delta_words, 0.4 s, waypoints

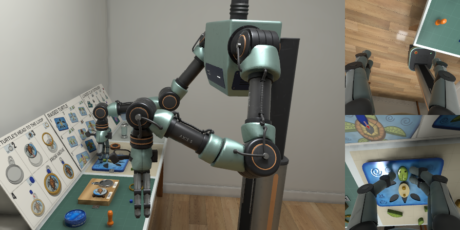R -315 588 1360, 0 100 0, 7 0 100, 28, tips 0 -23 145, 12 22 146, -12 22 146. L -70 428 739, 0 100 0, -14 0 99, 126, tips 0 75 145, 12 -74 147, -12 -74 147. Base. Camera 615, 1 26 97, 100 -4 0

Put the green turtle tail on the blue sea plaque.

R right 10 up 40 away 10 ccw 9 close 1t500500500i500500500m500502500 L right 0 tipaway 0 B500500500
